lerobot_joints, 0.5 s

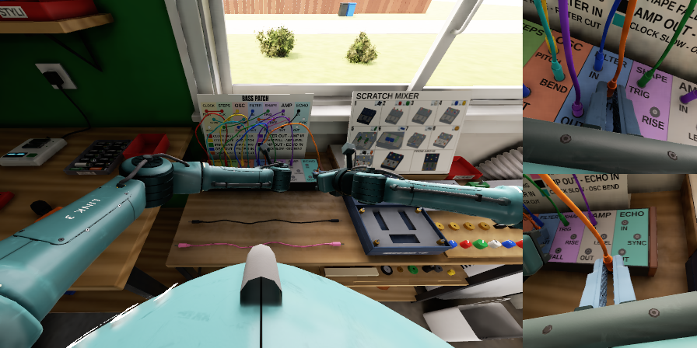R joints 71 58 -98 119 16 -48 77, 520 -188 133, 77 21 -60, 27 -96 0, 9. L joints 71 1 -103 70 20 -74 102, 605 -18 78, 79 15 -59, 18 -98 0, 9. Torso joints 371. Base. Head 0 46. Camera 109 0 560, 70 0 -72, 0 -100 0
{"right_j1.pos": 71.3, "right_j2.pos": 58.5, "right_j3.pos": -97.9, "right_j4.pos": 119.0, "right_j5.pos": 15.9, "right_j6.pos": -47.8, "right_j7.pos": 76.6, "right_grip.pos": 8, "left_j1.pos": 71.1, "left_j2.pos": 1.4, "left_j3.pos": -103.2, "left_j4.pos": 70.4, "left_j5.pos": 19.5, "left_j6.pos": -74.4, "left_j7.pos": 101.7, "left_grip.pos": 8, "t1.pos": 370.6, "forward.pos": 0.0, "left.pos": 0.0, "turn_left.pos": 0.0, "pan.pos": -0.1, "tilt.pos": 45.9}

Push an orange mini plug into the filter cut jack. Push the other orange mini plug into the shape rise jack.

{"right_j1.pos": 71.4, "right_j2.pos": 58.3, "right_j3.pos": -97.9, "right_j4.pos": 118.6, "right_j5.pos": 16.2, "right_j6.pos": -47.6, "right_j7.pos": 76.5, "right_grip.pos": 0, "left_j1.pos": 69.4, "left_j2.pos": 0.8, "left_j3.pos": -103.7, "left_j4.pos": 68.1, "left_j5.pos": 19.1, "left_j6.pos": -72.8, "left_j7.pos": 101.7, "left_grip.pos": 0, "t1.pos": 370.0, "forward.pos": -0.1, "left.pos": 0.0, "turn_left.pos": 0.0, "pan.pos": 0.0, "tilt.pos": 45.8}
